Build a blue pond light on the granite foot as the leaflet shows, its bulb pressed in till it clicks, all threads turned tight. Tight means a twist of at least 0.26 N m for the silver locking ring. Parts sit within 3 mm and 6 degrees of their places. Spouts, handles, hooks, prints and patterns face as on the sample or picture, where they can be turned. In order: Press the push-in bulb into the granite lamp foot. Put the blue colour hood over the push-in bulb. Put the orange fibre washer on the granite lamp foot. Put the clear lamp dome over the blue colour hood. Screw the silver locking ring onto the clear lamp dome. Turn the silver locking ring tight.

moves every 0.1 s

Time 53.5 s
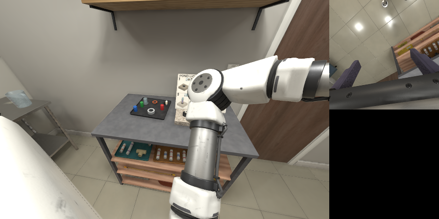C535 R584560252500600500415500553110e528533315 E532535

hold
B503501503
B511504512
B522509525
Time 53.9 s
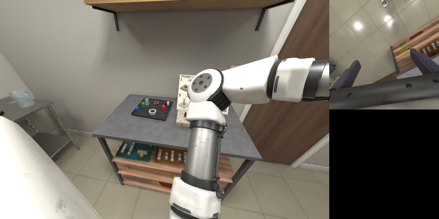C535 R584560252500600500415500553110e529533314 E532535

B533514537
B542519547
B549522556
B554525562
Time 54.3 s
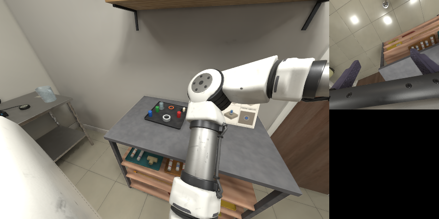C535 R584560252500600500415500553110e530533311 E532535

B557527566
B558527568
B557527568
B555526564
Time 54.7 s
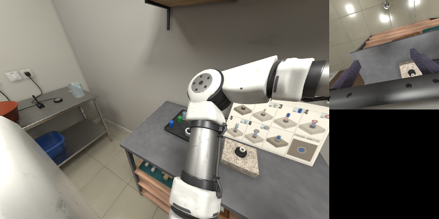C535 R584560252500600500415500553110e530533310 E532535

B551523558
B544520551
B536516542
B527511531
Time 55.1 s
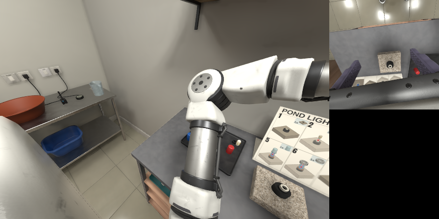C535 R584560252500600500415500553110e529533312 E532535

B516507519
hold
hold
hold
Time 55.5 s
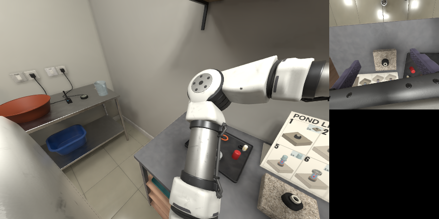C535 R584560252500600500415500553110e528533316 E532535

hold
hold
hold
hold
E497500
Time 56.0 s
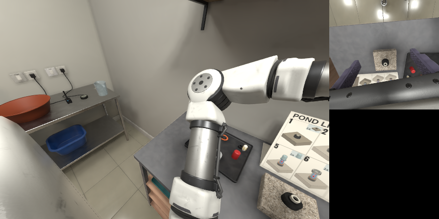C535 R584560252500600500415500553110e528533315 E532535

E479502
E449506
E415510
E389513
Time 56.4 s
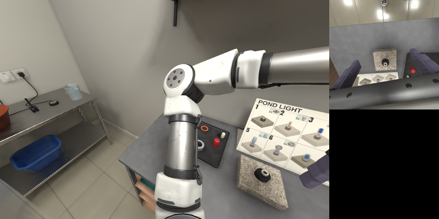C537 R576560272500600500405500532110e507532320 E519537

E378514
E384513
E408511
E443507
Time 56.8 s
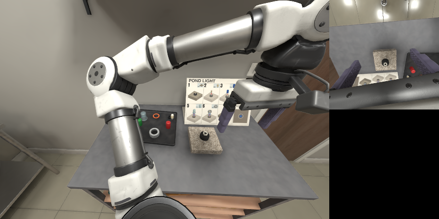C540 R547558302500600500401500485110e464531313 E492540

hold
hold
hold
hold
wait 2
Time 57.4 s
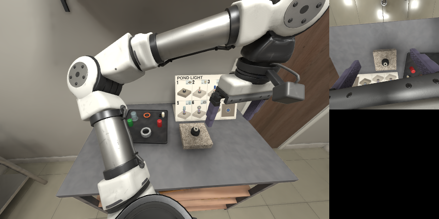C540 R543558305500600500402500480110e459531311 E488540

R497503505500499500460
R494508511500498500460
R489515521500495500460
R484520530500491500460
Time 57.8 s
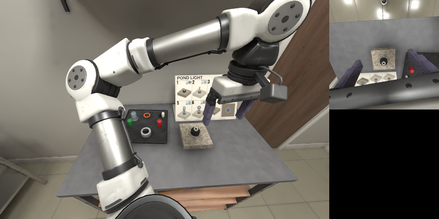C540 R541561308500600500403500477101e456534312 E488540

R481524536500486500460
R479526539500483500460
R479527541501481500500
R479527541501479500500
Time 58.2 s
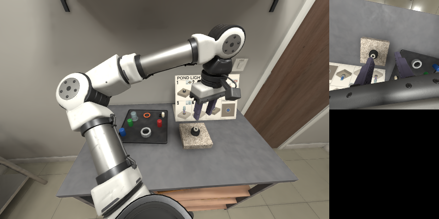C540 R531573327500600499412500453040e447541311 E488540

R478527540500478500500
R478527540500478500500e487508494
R479527540501479500500
R479527540501479500500
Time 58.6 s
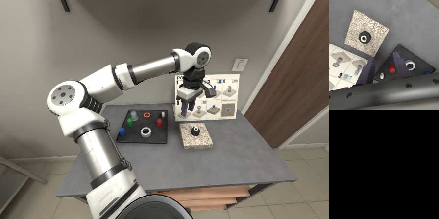C540 R523584342500600499429499430040e442545309 E488540

R479527541501478500500
R479527541501478500500
R479527540501479500500
R479527540500479500500
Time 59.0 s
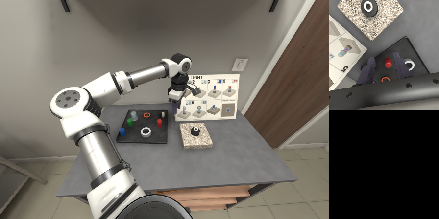C540 R512597362500600500459500409040e440550310 E488540

R479526540500479500500
R479527540501481500500
R480527540501484500500
R481526539501488500500
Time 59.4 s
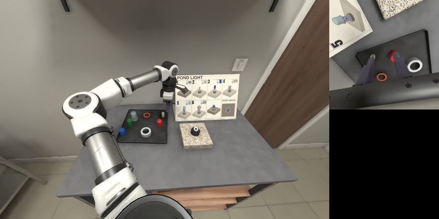C540 R503609379500600499486499401040e442556314 E488540

R483524534501492500500
R486520527501496500500
R492513518
R497507510
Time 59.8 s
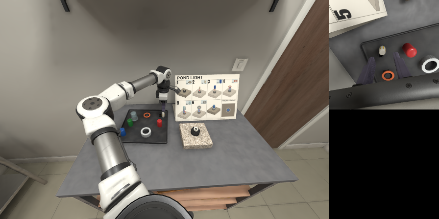C540 R497618391500600500494500400040e444561317 E488540

R499503504
R499501501500500500500
hold
hold
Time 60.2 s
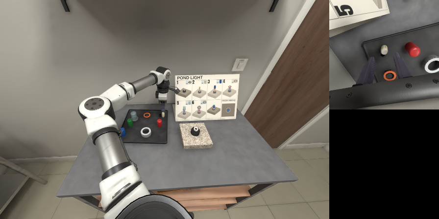C540 R496619392500600500494500400040e445562318 E488540

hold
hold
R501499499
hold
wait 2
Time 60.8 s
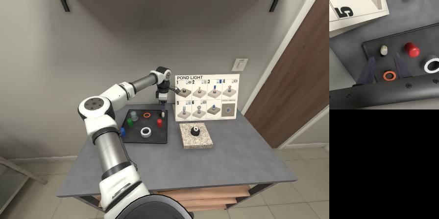C540 R497619392500600500494500400040e445562318 E488540

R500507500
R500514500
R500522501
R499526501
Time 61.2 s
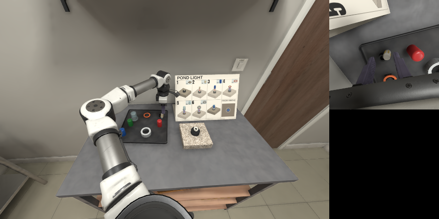C540 R497626392500600500494500400040e444565318 E488540

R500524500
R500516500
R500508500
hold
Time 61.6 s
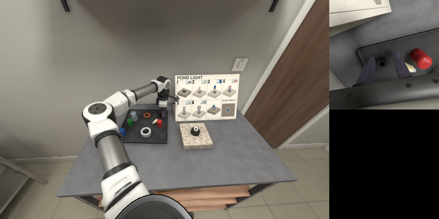C540 R497632392500600500494500400040e444568319 E488540

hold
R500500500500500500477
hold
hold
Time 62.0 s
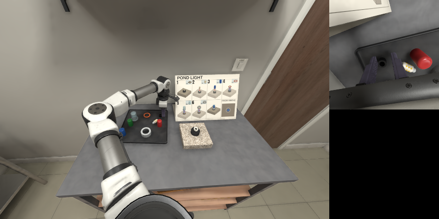C540 R497632392500600500494500400031e444568319 E488540

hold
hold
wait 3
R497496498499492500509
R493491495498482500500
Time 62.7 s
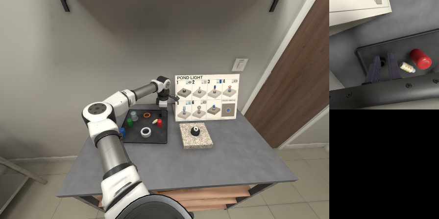C540 R496631391500600499499499400017e444568318 E488540

R486487490497472499500
R481485485496464499500
R478489484495460498500
R480496486495462497500
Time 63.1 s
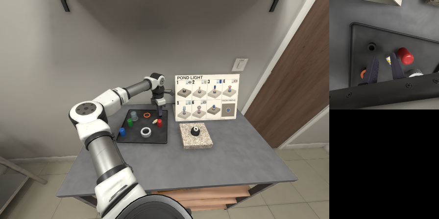C540 R489626386503600494547494412026e438564313 E488540

R486500490497472498500
R492501494498484499500
R497500498499493499500
hold
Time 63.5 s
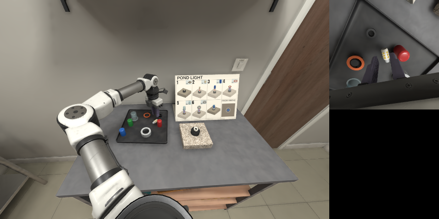C540 R484626383508599493570489430026e434564310 E488540

hold
hold
R500506499
R499512499500499501500
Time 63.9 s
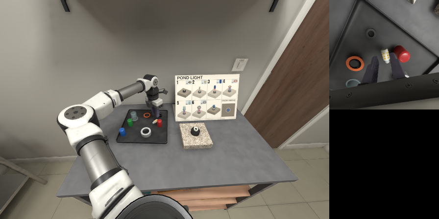C540 R484627383508599493570490430026e434564310 E488540

R498517498
R499519498500499500500
R500518498
R500515499
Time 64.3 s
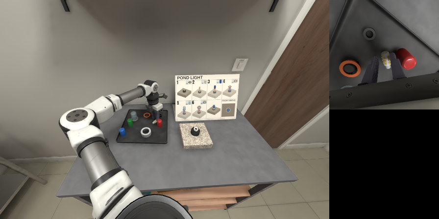C540 R484635382507599493571490431026e433567310 E488540

R500512499
R501508500
R501504500
hold
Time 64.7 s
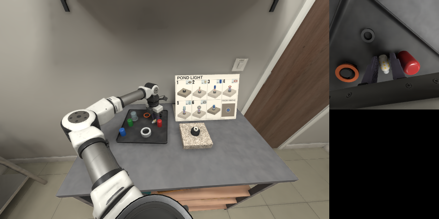C540 R484638382507599493571490431026e433569310 E488540

hold
R500500500500500500491
hold
hold
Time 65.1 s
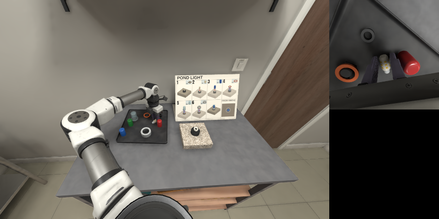C540 R484638382507599493571490431026e433569310 E488540

hold
hold
R500500500500500500497
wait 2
R500499500
R499494501
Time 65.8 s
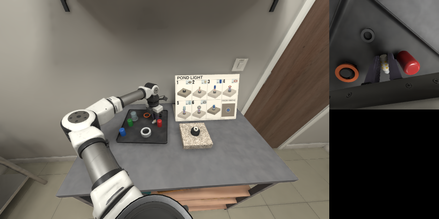C540 R484638382507599493571490431018e433569310 E488540

R499487501
R498476501
R498466501
R501460497
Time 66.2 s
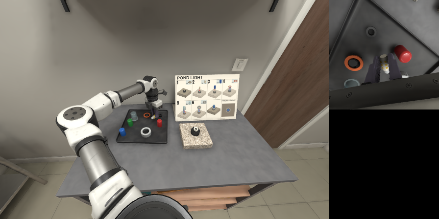C540 R484626382507599493571490431018e433564309 E488540

R504458492
R507460487
R509465485
R507475487
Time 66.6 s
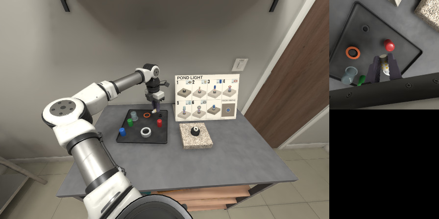C540 R486611377507599493571490431018e433555306 E488540

R504484492
hold
R501498500
hold
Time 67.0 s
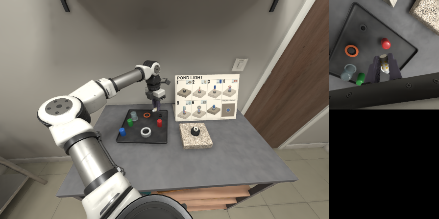C540 R487607375507599493572490431018e433553305 E488540

R500500500
hold
R501501499500501499500
R505503498501504498500e498500498
R510506495503507498500e498496496
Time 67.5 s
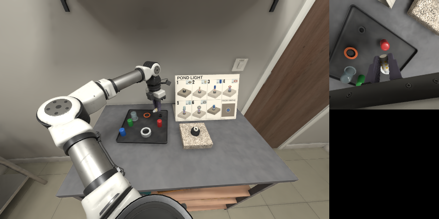C540 R489608375509599494568489428018e433553305 E488540

R516509491504511496500e497494494
R522512487505515493500e495494492
R528513484506518491500e494493490
R534512480507522487500e494492488
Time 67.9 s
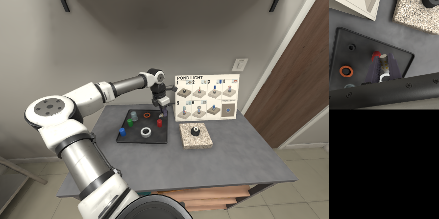C540 R500613369519598499548490413018e431551301 E488540

R539510477508524483500e493493487
R540507476508524480500e492496488
R539502476506523477500e492500490
R538497477504521475500e491508493
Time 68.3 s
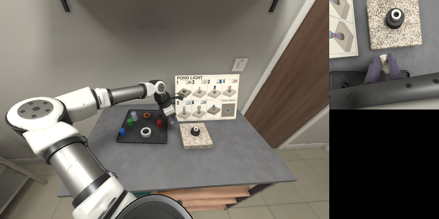C540 R515616359544590498516490402018e428549296 E488540

R537493479503519473500e491515497
R535490480502516471500e491520499
R532487483500512469500e491523500
R529484487499507469500e492524500
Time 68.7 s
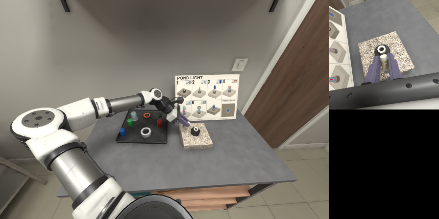C540 R532611350579560485486494401018e424556295 E488540

R525484492498503470500e493525501
R520485495499499473500e493525499
R516486499499495476500e493522497
R512489502499492478500e493522496
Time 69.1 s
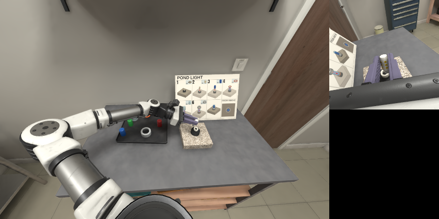C540 R540604349596525488488497401018e421565295 E488540

R509493504500491481500e493521495
R506496504501491485500e493521494
R503498505501491489500e494520494
R502499504501492492500e495517494
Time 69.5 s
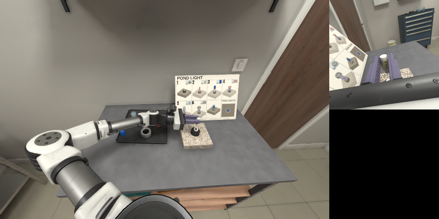C540 R543603351600505502502500400018e419575293 E488540

R501501503501494494500e497512496
R501501501500497496500
hold
R500500500
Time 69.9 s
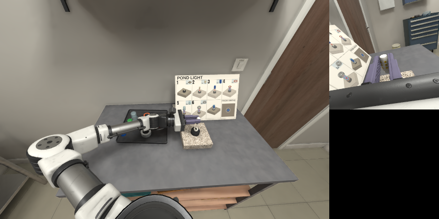C540 R543603351600500506506500400018e418578292 E488540

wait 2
R500501500
R500504500
R501508500
R501512499
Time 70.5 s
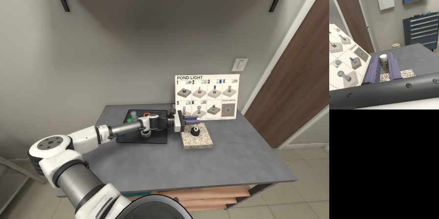C540 R543604351600500506506500400018e418580292 E488540

R501514499
R500512500
R500509500
hold
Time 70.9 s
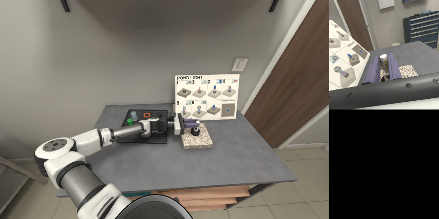C540 R543609351600500506506500400018e418583292 E488540

hold
hold
R500501500500500500491
R500503500500500500491
R500505500500500500491
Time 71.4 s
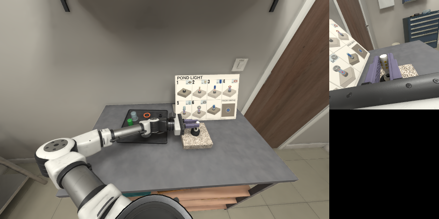C540 R543610351600500506506500400018e418584292 E488540

R500505500
R499505500
R499506500
R500506500
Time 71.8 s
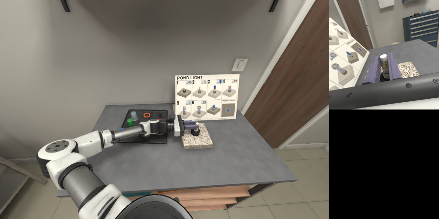C540 R543613351600500506506500400017e418586292 E488540

R500505500e501501501
R500505500e501498502
R500505500e501502501
R500506500e500504500
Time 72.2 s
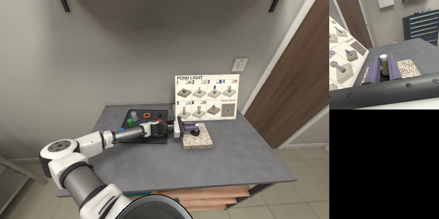C540 R543615351600499506506500400017e419587293 E488540

R500506500
R500507500
R500501500
hold
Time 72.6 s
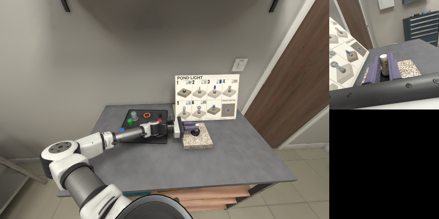C540 R543615351600499506506500400017e419587293 E488540

R500501500500500501500
hold
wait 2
R501503500500500501500
R501505500
